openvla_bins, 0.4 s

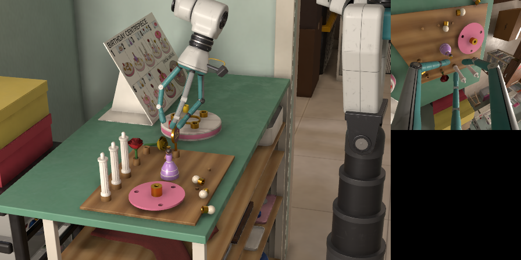R -59 -20 1684, -34 93 14, -76 -18 -62, 36, tips 0 -24 200, 21 12 200, -21 12 200. Camera 813, -2 -92 -40

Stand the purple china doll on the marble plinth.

123 146 134 127 117 123 53 128 128 128 128 128 128 128 128 128
